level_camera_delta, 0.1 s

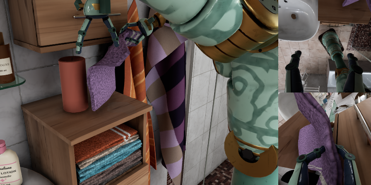R -42 138 811, -82 42 -38, -51 -84 19, 9, tips 0 -2 91, 0 18 98. L -85 110 546, 0 100 0, 70 0 71, 83, tips 0 50 96, 0 -49 97. Camera 592, 0 37 93, 100 -1 0

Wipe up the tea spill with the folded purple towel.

R500499500500500501491t500518487i500459469 L501500499
